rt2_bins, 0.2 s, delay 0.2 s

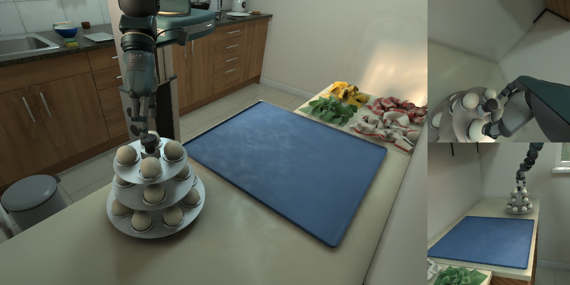R 365 -465 229, 0 0 -100, 53 -85 0, 41, tips 15 8 125, 15 86 125, 7 44 75. Base. Camera 701 -769 494, -40 70 -59, 85 52 3

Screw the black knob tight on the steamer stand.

0 110 156 137 128 128 128 130 128 128 128 128 128 128 128 128 128 128 128 128
